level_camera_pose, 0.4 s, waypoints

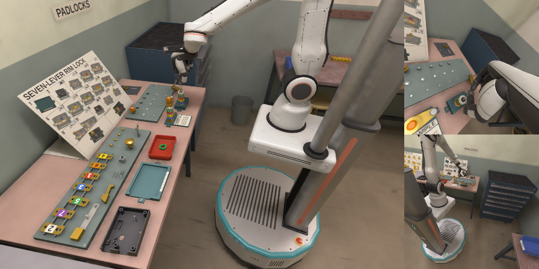R -92 485 955, -2 100 1, -39 -1 92, 6, tips 25 46 154, 25 84 157, 9 63 93, -15 60 83, -31 58 75. Base. Camera 1443, 2 65 76, 100 -3 0
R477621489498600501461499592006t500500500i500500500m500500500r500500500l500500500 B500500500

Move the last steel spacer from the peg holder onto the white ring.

R478623488499600500461499592000t500503499i501497498m500499501l501500500
